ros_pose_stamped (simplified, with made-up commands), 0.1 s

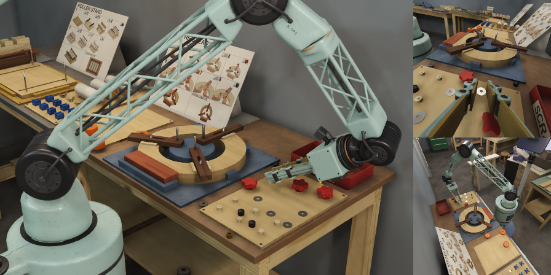R -237 -545 45, 83 14 -54, 17 -99 0, 24. Camera -1154 538 827, 67 -60 -43, -67 -74 -1
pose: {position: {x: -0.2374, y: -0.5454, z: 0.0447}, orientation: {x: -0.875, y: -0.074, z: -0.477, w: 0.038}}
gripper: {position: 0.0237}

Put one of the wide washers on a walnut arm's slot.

pose: {position: {x: -0.2367, y: -0.5447, z: 0.0637}, orientation: {x: -0.875, y: -0.075, z: -0.477, w: 0.038}}
gripper: {position: 0.0219}
